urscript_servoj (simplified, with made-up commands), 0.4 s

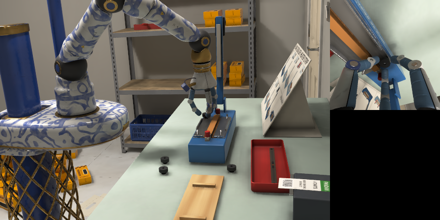R joints 33 45 56 105 -43 52 -77, 517 79 965, 2 7 -100, -48 87 5, 31, tips 0 -23 147, 20 11 147, -20 12 147. Torso joints 594. Base. Camera 763 -1236 1367, -28 92 -28, 96 27 -7
servoj([0.5753, 0.7922, 0.9836, 1.8318, -0.7578, 0.9123, -1.3369])
rq_move(200)
set_thumb([0.000, -0.023, 0.147])
set_index([0.020, 0.011, 0.147])
set_middle([-0.020, 0.012, 0.147])
set_torso([0.594])
set_base([0.000, 0.000, 0.0000])

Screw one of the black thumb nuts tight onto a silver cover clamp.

servoj([0.6296, 0.8713, 1.0857, 1.8382, -0.8797, 0.9659, -1.8808])
rq_move(240)
set_thumb([0.000, -0.017, 0.147])
set_index([0.013, 0.007, 0.146])
set_middle([-0.015, 0.009, 0.147])
